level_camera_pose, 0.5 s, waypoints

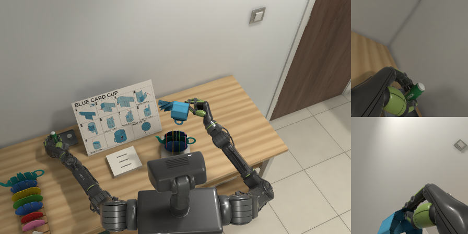R 94 1267 1075, -94 -7 32, 32 -35 88, 0, tips 15 40 124, 24 49 125, 6 51 125, -10 43 56, -22 42 51. L -579 1582 1094, -15 21 97, 99 0 16, 21, tips 15 -29 124, 24 -64 125, 7 -65 125, -10 -41 58, -22 -41 52. Base. Camera 1643, 3 79 62, 100 -3 0
R524817519406493532532465588000t500500500i500500500m500500500r500500500l500500500 L355896523485521597599500516021t500500500i500500500m500500500r500500500l500500500 B500500500

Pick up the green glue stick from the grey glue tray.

R523817519t508535480i493480490m499481488 L355889522485521597599500516006t500493499i499503499m500504499r499499499l501501501
